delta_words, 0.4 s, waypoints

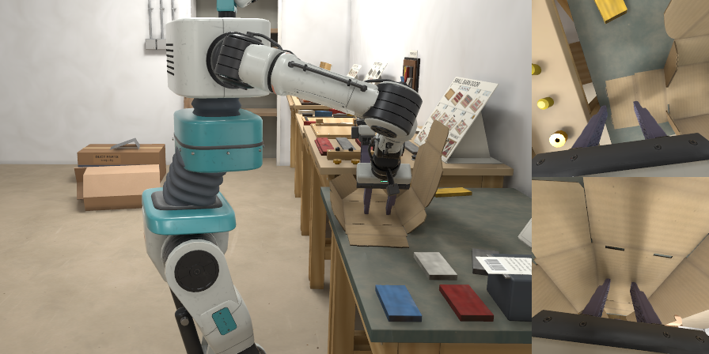R 300 426 1422, 6 78 62, -100 0 9, 46. L 309 401 1678, 0 100 -6, -11 -6 -99, 60. Base. Camera 1225, 0 23 97, 100 0 0

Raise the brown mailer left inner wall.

R left 3 down 13 near 1 tipnear 1 tipleft 1 open 1 L right 1 down 33 near 4 tipaway 0 B500500500
